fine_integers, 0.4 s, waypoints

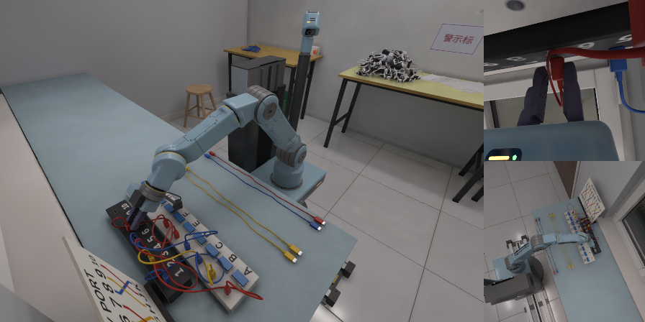R 18 -713 57, -1 -71 -70, 100 0 -1, 19. Base. Camera 478 -782 555, -55 58 -60, 72 70 2
1838,-71339,5665,17571,17634,-7389,1879,0,0,0

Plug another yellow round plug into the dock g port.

1673,-62797,13496,16271,22971,-6879,1879,-6,-2,0
